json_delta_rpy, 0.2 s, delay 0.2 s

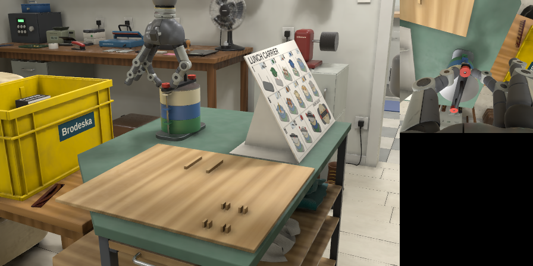R 782 -8 178, 4 1 -100, 97 22 4, 25, tips 0 -27 175, 30 101 174, 0 21 176, -30 105 172. Base. Camera 59 1044 415, 48 -83 -30, -87 -50 -2

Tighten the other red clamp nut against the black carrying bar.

{"arm": {"position": {"x": -0.4, "y": 0.1, "z": -0.3}, "rotation": {"roll": 0.0, "pitch": 0.0, "yaw": 1.2}, "grip": 0.17, "thumb": {"thumb_x": 0.0, "thumb_y": -1.1, "thumb_z": 0.5}, "index": {"index_x": 0.0, "index_y": 1.3, "index_z": -1.2}, "middle": {"middle_x": 0.0, "middle_y": -1.1, "middle_z": -0.2}}}
